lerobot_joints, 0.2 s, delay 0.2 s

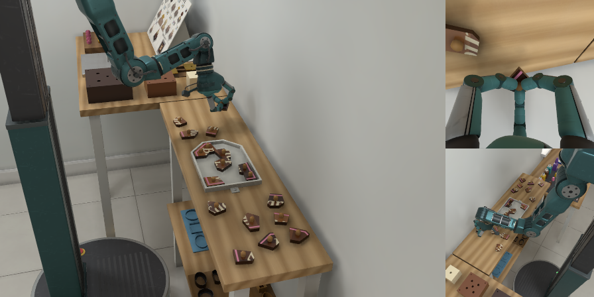R joints -19 12 93 -23 -108 -36, 505 103 67, 48 17 -86, 48 78 41, 8, tips 0 -13 135, 10 6 136, -10 6 136. Torso joints 812. Base. Camera 80 -1349 856, 24 81 -54, 96 -27 3
{"j1.pos": -18.9, "j2.pos": 12.2, "j3.pos": 92.9, "j4.pos": -23.0, "j5.pos": -107.8, "j6.pos": -36.1, "grip.pos": 5, "thumb_x.pos": 0.0, "thumb_y.pos": -13.4, "thumb_z.pos": 135.1, "index_x.pos": 10.3, "index_y.pos": 6.0, "index_z.pos": 135.5, "middle_x.pos": -9.9, "middle_y.pos": 5.7, "middle_z.pos": 135.6, "t1.pos": 812.4, "forward.pos": 0.0, "left.pos": 0.0, "turn_left.pos": 0.0}

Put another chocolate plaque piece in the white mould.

{"j1.pos": -11.1, "j2.pos": 9.9, "j3.pos": 96.6, "j4.pos": -0.4, "j5.pos": -110.5, "j6.pos": -1.1, "grip.pos": 0, "thumb_x.pos": 0.0, "thumb_y.pos": -8.9, "thumb_z.pos": 131.9, "index_x.pos": 2.1, "index_y.pos": 1.6, "index_z.pos": 129.7, "middle_x.pos": -2.0, "middle_y.pos": 1.8, "middle_z.pos": 130.5, "t1.pos": 812.4, "forward.pos": 0.1, "left.pos": 0.0, "turn_left.pos": 0.0}
